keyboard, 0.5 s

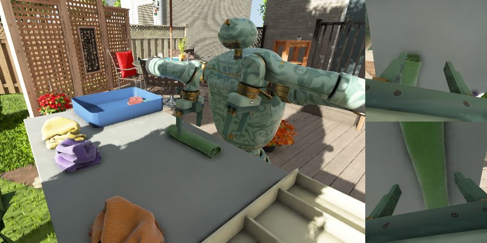R 31 352 772, -1 100 0, 72 0 69, 100. L 167 291 614, -22 98 -1, -75 -17 -64, 70. Base. Camera 1232, 0 39 92, 100 -1 0

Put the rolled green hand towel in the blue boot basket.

R> d8 f49 w3 x8
